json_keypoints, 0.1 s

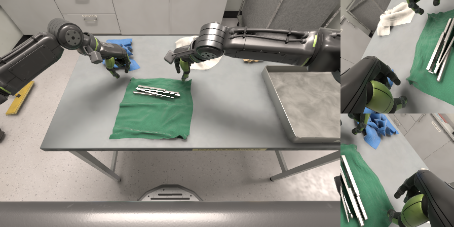R 535 -40 887, 1 1 -100, 91 42 1, 14, tips 15 27 124, 15 67 125, 6 44 74, -10 40 66, -21 39 59. L 557 185 873, 0 -1 -100, -68 73 0, 13, tips 15 -27 124, 15 -67 126, 6 -43 74, -10 -41 66, -22 -39 60. Base. Head 0 58. Camera 92 1 1325, 53 0 -85, 0 -100 0
{"right": {"points": [534.2, -41.1, 1006.9, 519.7, -47.4, 886.8, 550.2, -33.3, 887.1], "thumb": [15.2, 26.9, 123.8], "index": [14.9, 67.3, 125.2], "middle": [6.4, 43.8, 73.8], "ring": [-9.8, 39.9, 65.7], "little": [-21.1, 39.3, 59.3]}, "left": {"points": [557.1, 185.3, 992.5, 546.0, 196.7, 872.5, 568.4, 172.6, 872.6], "thumb": [14.9, -27.1, 124.4], "index": [15.3, -66.7, 125.7], "middle": [6.1, -43.4, 73.9], "ring": [-10.3, -40.6, 66.3], "little": [-21.5, -39.1, 59.7]}, "base": [0.0, 0.0, 0.000], "head": [-0.002, 1.013]}

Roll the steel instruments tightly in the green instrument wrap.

{"right": {"points": [542.1, -55.7, 1003.1, 528.4, -63.9, 883.0, 556.8, -45.9, 883.2], "thumb": [15.4, 27.7, 124.0], "index": [14.7, 67.1, 125.1], "middle": [6.3, 43.9, 74.1], "ring": [-9.9, 40.0, 65.7], "little": [-21.5, 39.3, 58.6]}, "left": {"points": [558.2, 177.4, 991.1, 547.6, 189.3, 871.0, 568.9, 164.1, 871.2], "thumb": [15.0, -26.9, 124.4], "index": [14.8, -66.5, 125.7], "middle": [6.0, -43.5, 73.9], "ring": [-10.4, -40.8, 65.8], "little": [-21.0, -39.0, 59.6]}}
